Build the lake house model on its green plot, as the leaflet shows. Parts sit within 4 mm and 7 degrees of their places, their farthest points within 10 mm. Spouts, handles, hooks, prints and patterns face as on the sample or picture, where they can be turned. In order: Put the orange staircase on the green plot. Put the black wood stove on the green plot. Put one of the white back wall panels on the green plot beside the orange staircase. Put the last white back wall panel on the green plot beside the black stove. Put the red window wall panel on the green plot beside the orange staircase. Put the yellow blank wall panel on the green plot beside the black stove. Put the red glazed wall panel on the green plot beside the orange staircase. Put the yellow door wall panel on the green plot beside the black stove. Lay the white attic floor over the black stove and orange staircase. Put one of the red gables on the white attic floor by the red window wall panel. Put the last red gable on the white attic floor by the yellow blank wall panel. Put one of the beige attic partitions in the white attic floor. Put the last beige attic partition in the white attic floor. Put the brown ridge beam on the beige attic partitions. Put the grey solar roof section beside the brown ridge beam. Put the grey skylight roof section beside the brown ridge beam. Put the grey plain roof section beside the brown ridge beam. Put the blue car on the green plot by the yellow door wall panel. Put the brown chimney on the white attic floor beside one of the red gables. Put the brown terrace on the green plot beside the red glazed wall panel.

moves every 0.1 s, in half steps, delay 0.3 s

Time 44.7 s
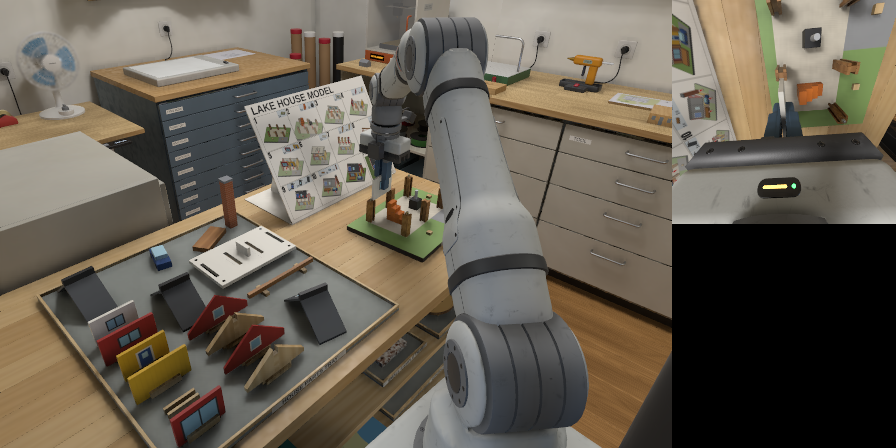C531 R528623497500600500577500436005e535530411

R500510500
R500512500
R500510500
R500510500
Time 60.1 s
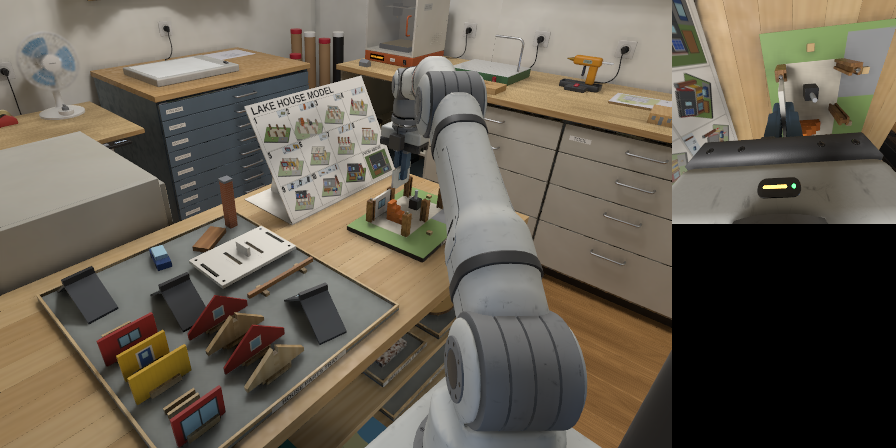C531 R541625514499600499577500436005e542549423

R500510500
R500512500
R500512500
R500512498
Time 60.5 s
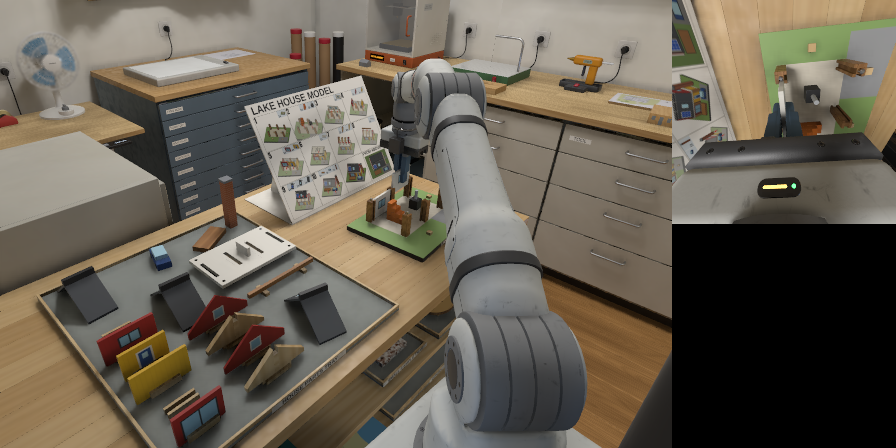C531 R541627514499600499577500436005e542550423

R500510498
R502510500
R500512500
R500512500
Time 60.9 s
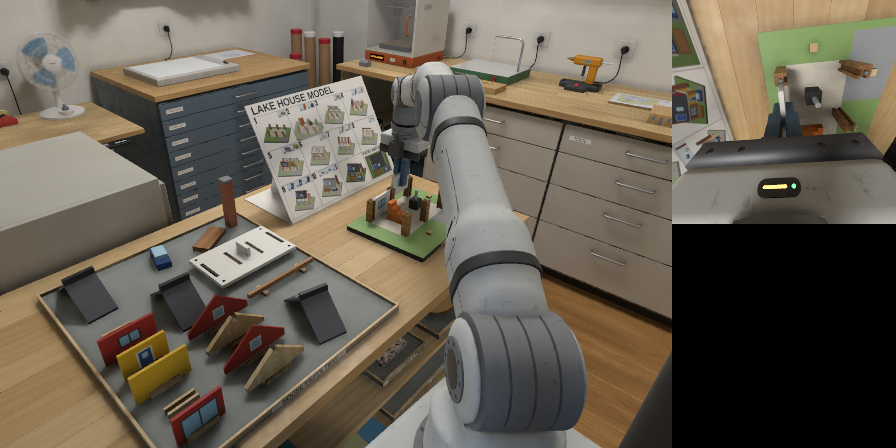C531 R541629514499600499577500436005e542551424

R500510500
R500510500
R500510500
R500510500
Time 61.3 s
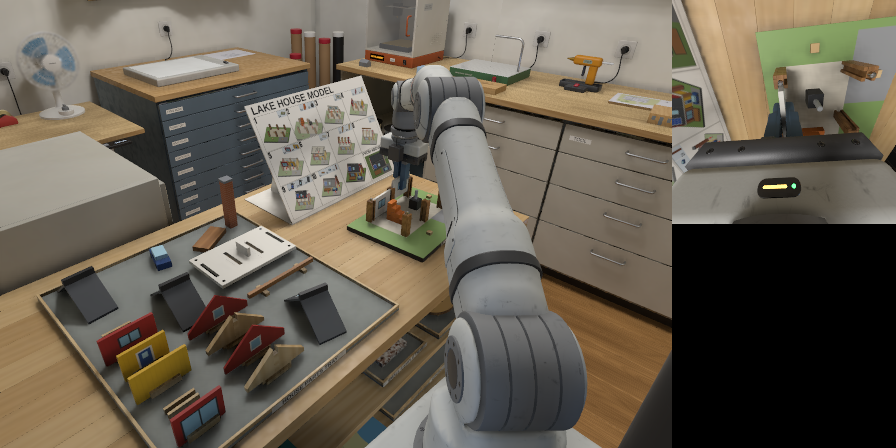C531 R541631514499600499577500436005e542552424

R500510500
R502512500
R502512500
R500510500
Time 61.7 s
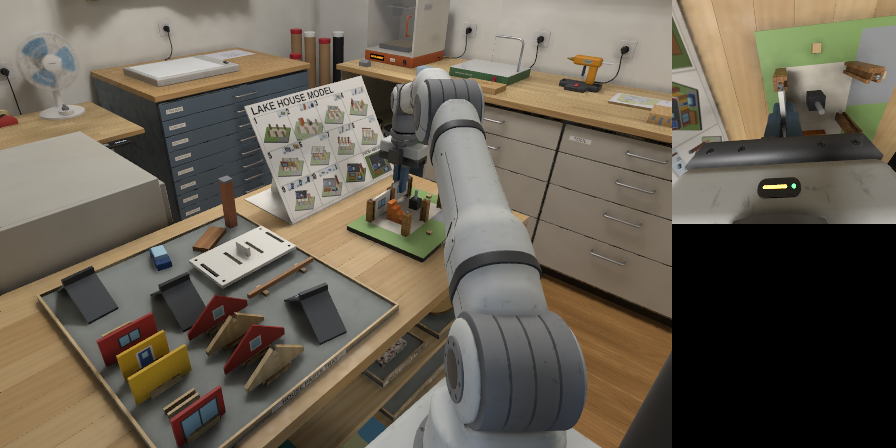C531 R541634514499600499577500436005e542553425

R500508500
R500506500
hold
hold
